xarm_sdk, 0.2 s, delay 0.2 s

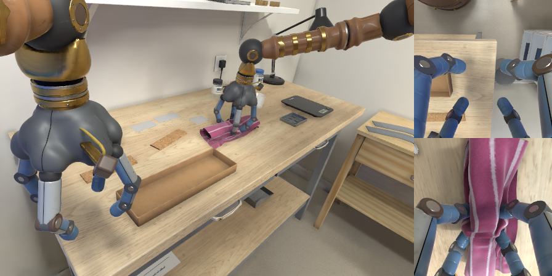R 678 -280 928, 9 0 -100, -68 73 -6, 51, tips 0 -35 179, 38 6 180, 4 36 179, -34 -5 178. L 486 328 1049, 0 0 -100, -71 70 1, 79, tips 0 49 179, 49 0 179, 0 -49 179, -50 0 179. Base. Camera 161 407 1367, 59 -63 -51, -68 -72 10
right.set_servo_cartesian([678.3, -280.4, 928.0, -176.3, 3.7, -136.8])
right.set_gripper_position(224)
right.move_thumb(0.0, -35.1, 179.1)
right.move_index(37.7, 6.2, 179.5)
right.move_middle(4.4, 36.0, 178.7)
right.move_ring(-33.9, -5.5, 178.1)
left.set_servo_cartesian([486.0, 328.4, 1048.5, 179.7, 0.0, -134.4])
left.set_gripper_position(344)
left.move_thumb(0.0, 49.5, 179.1)
left.move_index(49.4, -0.1, 179.0)
left.move_middle(0.3, -49.3, 179.0)
left.move_ring(-49.7, -0.2, 179.2)
base.move(0.0, 0.0, 0.0)

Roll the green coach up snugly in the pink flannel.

right.set_servo_cartesian([668.3, -281.4, 932.1, -163.9, 15.3, -134.8])
right.set_gripper_position(160)
right.move_thumb(0.0, -25.7, 175.7)
right.move_index(23.1, -0.2, 174.1)
right.move_middle(0.1, 22.8, 173.8)
right.move_ring(-22.7, -0.5, 173.7)
left.set_servo_cartesian([485.2, 327.9, 1049.0, 179.7, 0.0, -134.4])
left.move_thumb(0.0, 49.0, 179.1)
left.move_index(49.0, -0.1, 178.9)
left.move_middle(0.3, -49.0, 179.0)
left.move_ring(-49.8, -0.2, 179.1)
